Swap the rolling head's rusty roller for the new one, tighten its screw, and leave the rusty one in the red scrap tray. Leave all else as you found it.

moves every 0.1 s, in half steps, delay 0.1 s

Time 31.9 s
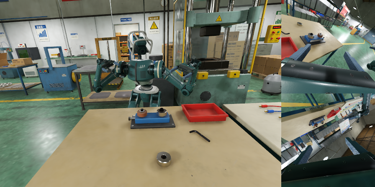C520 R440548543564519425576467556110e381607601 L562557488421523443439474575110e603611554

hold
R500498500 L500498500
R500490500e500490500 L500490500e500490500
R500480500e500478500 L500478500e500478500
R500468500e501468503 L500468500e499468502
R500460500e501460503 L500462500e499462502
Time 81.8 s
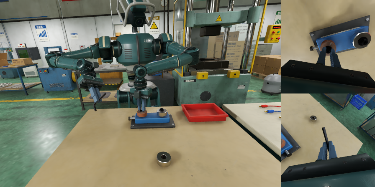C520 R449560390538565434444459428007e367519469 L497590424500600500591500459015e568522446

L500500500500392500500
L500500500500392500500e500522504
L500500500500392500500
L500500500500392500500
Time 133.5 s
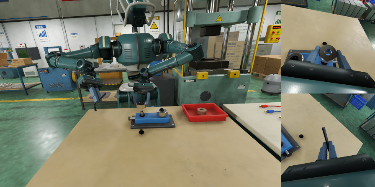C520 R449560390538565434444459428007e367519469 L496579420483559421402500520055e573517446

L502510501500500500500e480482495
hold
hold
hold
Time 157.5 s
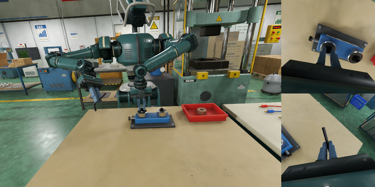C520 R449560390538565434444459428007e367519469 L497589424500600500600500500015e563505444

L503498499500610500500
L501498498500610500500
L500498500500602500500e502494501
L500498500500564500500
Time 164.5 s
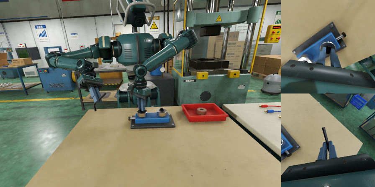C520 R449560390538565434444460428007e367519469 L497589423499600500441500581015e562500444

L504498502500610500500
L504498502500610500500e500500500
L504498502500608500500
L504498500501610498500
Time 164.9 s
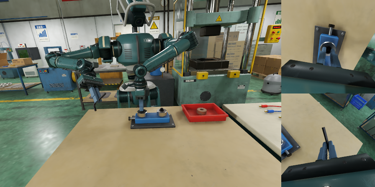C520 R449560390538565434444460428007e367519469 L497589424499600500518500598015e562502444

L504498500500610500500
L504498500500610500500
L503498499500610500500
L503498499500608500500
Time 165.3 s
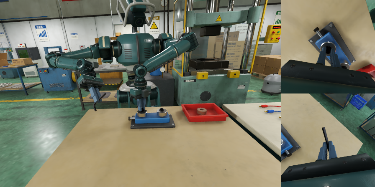C520 R449560390538565434444460428007e367519469 L497589424500600500583500555015e563504444

L503498499500608500500e500500500
L503498499500610500500
L501498498500610500500
L501498498499610502500
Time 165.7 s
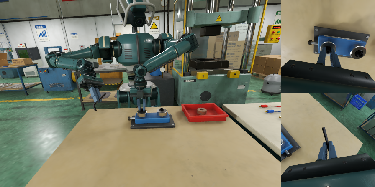C520 R449560390538565434444459428007e367519469 L497589424500600501598500478015e563505444

L501496498499610502500
L501496498500586500500e502494501
L500496500500542500500
hold
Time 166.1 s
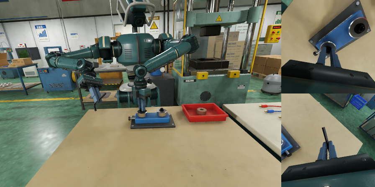C520 R449560390538565434444460428007e367519469 L497589424500600500557500418015e564506444

hold
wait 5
L500494500500500500510
L500494500500500500508
L500496500
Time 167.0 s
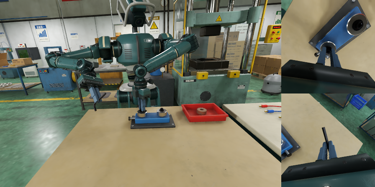C520 R449560390538565434444459428007e367519469 L497589424500600500553500415017e564506444

hold
L500502500500492500500
L500502500500478500500
L499502502500452500500
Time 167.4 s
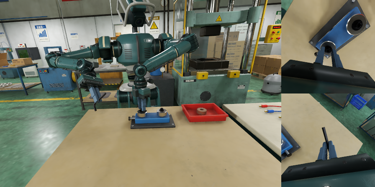C520 R449560390538565434444459428007e367519469 L497588424500600500555500416023e564505444

L499502502500420500500
L500502500500400500500
L500500500500394500500
L500500500501394498500
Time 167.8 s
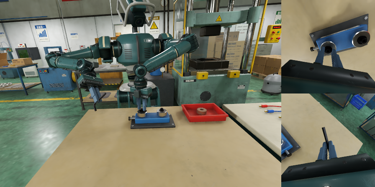C520 R449560390538565434444459428007e367519469 L497589424500600500589500455023e564505444

L500500500501394498500e496488500
L500500500500394500500
L500500500498394499500
L502500501500392500500
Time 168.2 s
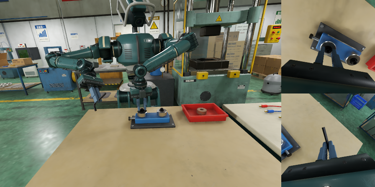C520 R449560390538565434444459428007e367519469 L497589424500600500595500531023e563504444

L500500500500392500500
L500500500500394500500
L500500500501394498500
L500500500501394498500e496490500
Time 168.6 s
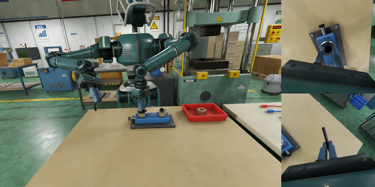C520 R449560390538565434444459428007e367519469 L497589424500600500545500589023e563503444

L500500500498394499500
L500500500498394499500
L500500500500392500500
L500500500500392500500e491486500
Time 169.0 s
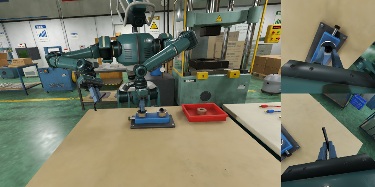C520 R449560390538565434444459428007e367519469 L497589424500600500469500595023e562501444

L500500500500394500500
L500498500501394498500
L500498500501394498500
L500500500500394500500
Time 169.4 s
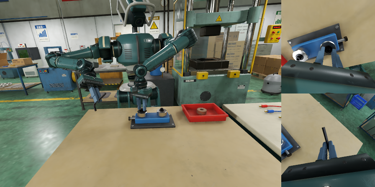C520 R449560390538565434444460428007e367519469 L497589424500600500411500545023e561499444

L500502500498394499500
L502500501499392497500
L500500500500392500500
L500500500500394500500
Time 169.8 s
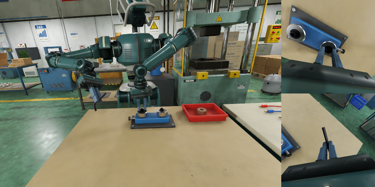C520 R449560390538565434444459428007e367519469 L497589424500600500405500468023e560497444

L500500500500394500500e490482502
L500498500500394500500
L500500500501394498500
L500500500501416498500
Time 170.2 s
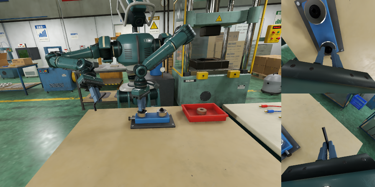C520 R449560390538565434444459428007e367519469 L497589424500600500456500410023e558494444

L500500500500458500500
hold
L502500501500500500500
L500500500
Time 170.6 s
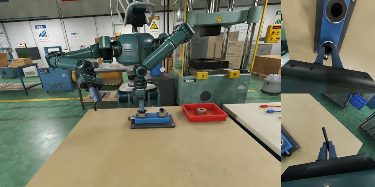C520 R449560390538565434444459428007e367519469 L497589424500600500492500400023e557492444

L500500500500500500477
hold
hold
hold
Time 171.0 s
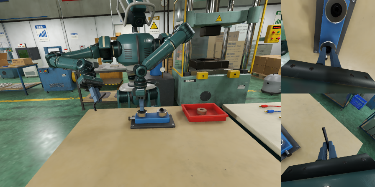C520 R449560390538565434444459428007e367519469 L497589424500600500492500400014e557492444

hold
hold
L500500500500524500500
L499500502500568500500
L499500502500598500500
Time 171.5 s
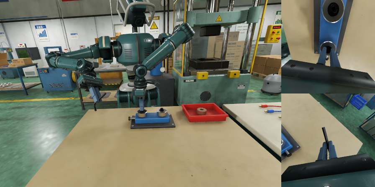C520 R449560390538565434444459428007e367519469 L497589424500600500479500402013e557493444

L499500502502608501500
L499500502502610501500
L501500503500610500500e507512499
L501500503500610500500
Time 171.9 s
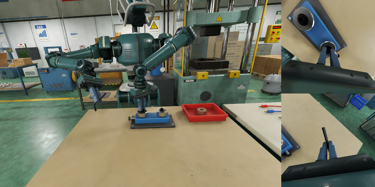C520 R449560390538565434444460428007e367519469 L497589423500600500416500446013e559496444

L501500503502610501500
L501500503502608501500
L501500503502608501500e504506500
L501500503502610501500
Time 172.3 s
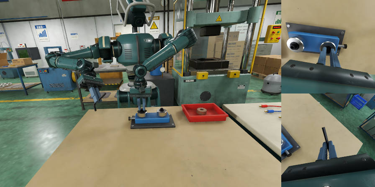C520 R449560390538565434444460428007e367519469 L497589423500600500403500523013e561499444

L503500504500610500500
L503500504500610500500
L503500504502610501500
L504500502502610501500
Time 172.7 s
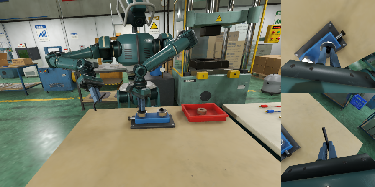C520 R449560390538565434444460428007e367519469 L497589423500600500450500586013e562501444

L504498502500610500500
L504498502500610500500e498502499
L504498502501610498500
L504498502501610498500
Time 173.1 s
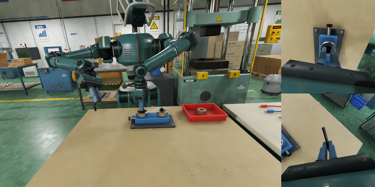C520 R449560390538565434444459428007e367519469 L497589424499600500528500596013e563503444

L504498500500610500500
L503498499500608500500
L503498499500608500500
L503498499500610500500e500500500
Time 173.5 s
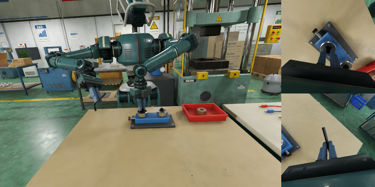C520 R449560390538565434444459428007e367519469 L497589424500600500588500547013e563504444

L503498499500610500500
L503498499500610500500
L501498498500610500500
L501498498500610500500
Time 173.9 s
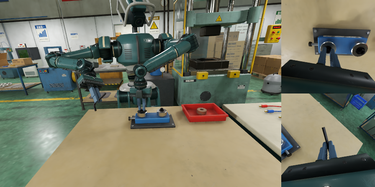C520 R449560390538565434444460428007e367519469 L497589424500600500595500468013e564505444

L500498500500608500500
L500498500500584500500e502494501
L500498500500542500500
L500498500500512500500
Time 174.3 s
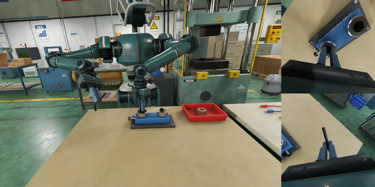C520 R449560390538565434444459428007e367519469 L497589424500600500554500416013e564506444

hold
hold
hold
hold
hold
L500500500
hold
hold
L500500500500500500510
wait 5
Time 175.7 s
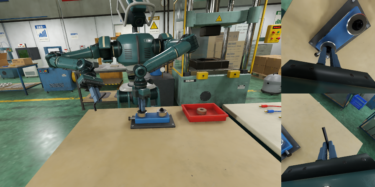C520 R449560390538565434444459428007e367519469 L497589424500600500553500415017e564506444

hold
hold
L500500500500492500500
L500502500500478500500
L500502500500452500500
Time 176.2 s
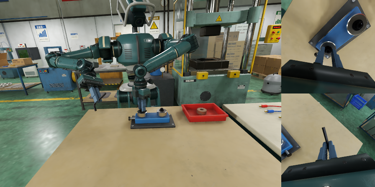C520 R449560390538565434444459428007e367519469 L497589424500600500555500416023e564506444

L500502500500420500500
L500500500500400500500
L500500500500394500500
L500500500500394500500
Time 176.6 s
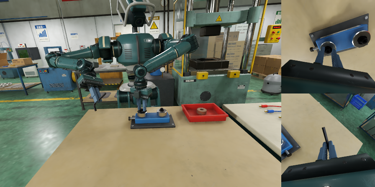C520 R449560390538565434444459428007e367519469 L497589424500600500589500455023e564506444

L500500500500394500500e494490499
L500500500500392500500
L500500500501392498500
L500500500501394498500
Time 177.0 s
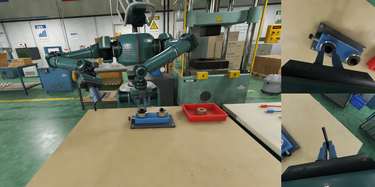C520 R449560390538565434444459428007e367519469 L497589424500600500595500532023e563504444

L500500500498394499500
L500500500498394499500
L500500500500394500500
L500500500500394500500
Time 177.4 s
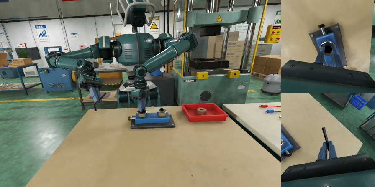C520 R449560390538565434444459428007e367519469 L497589424500600500545500589023e563504444

L500500500500394500500e496488500
L499500502500392500500
L500500500500392500500
L500500500501394498500
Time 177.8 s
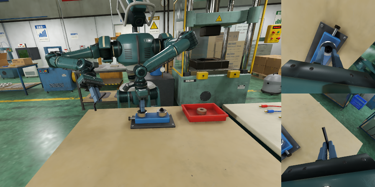C520 R449560390538565434444459428007e367519469 L497589424500600500468500595023e562502444

L500500500501394498500
L500500500498394499500
L502500501498394499500e493484501
L502500501500394500500
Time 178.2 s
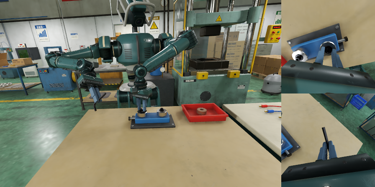C520 R449560390538565434444459428007e367519469 L497590424500600500411500545023e561501444

L500498500500392500500
L500500500501392498500
L500500500501394498500
L500500500500394500500
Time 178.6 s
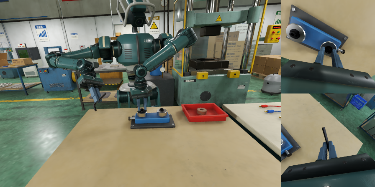C520 R449560390538565434444459428007e367519469 L497589424500600500405500468023e560498444

L500500500500394500500
L500500500500394500500
L500500500501394498500e484482501
L500500500501416498500
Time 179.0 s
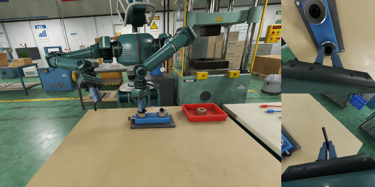C520 R449560390538565434444459428007e367519469 L497590424500600500455500410023e559496444

L500500500498458499500
L500500500
L500500500500500500500
hold
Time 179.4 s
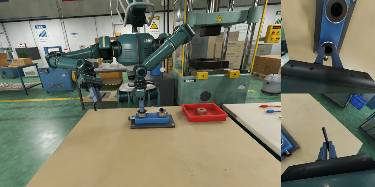C520 R449560390538565434444459428007e367519469 L497590424500600500492500400023e557494444

L500500500500500500477
hold
hold
hold
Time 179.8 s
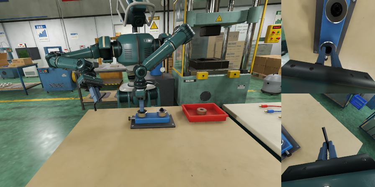C520 R449560390538565434444459428007e367519469 L497590424500600500492500400016e557494444

hold
hold
L502500501500522500500
L500500500502560501500
L500500500502588501500
